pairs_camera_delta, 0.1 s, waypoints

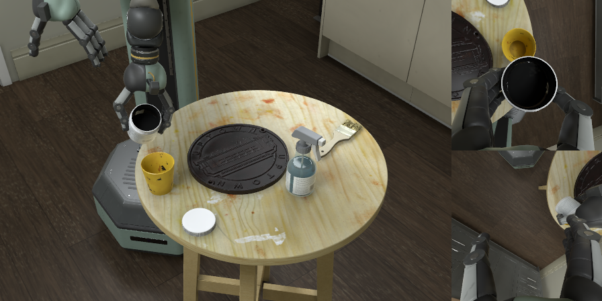R -338 -208 1173, 2 76 65, 98 10 -15, 126, tips 0 -75 145, 23 74 147, 0 74 147, -23 74 147. L -182 -61 1248, -6 89 45, -96 7 -27, 62, tips 0 42 145, 23 -31 147, 0 -37 146, -23 -36 147. Camera 1655, -2 -76 -65

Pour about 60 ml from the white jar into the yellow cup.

R: position x=+0 y=+0 z=+0 rotation rx=-0.1 ry=+0.0 rz=-0.1 | L: position x=+0 y=-1 z=+0 rotation rx=-0.1 ry=+0.0 rz=-0.2 grip=-15 thumb thumb_x=+0 thumb_y=-31 thumb_z=-7 index index_x=+0 index_y=+15 index_z=-3 middle middle_x=+0 middle_y=+18 middle_z=-3 ring ring_x=+0 ring_y=+19 ring_z=-3
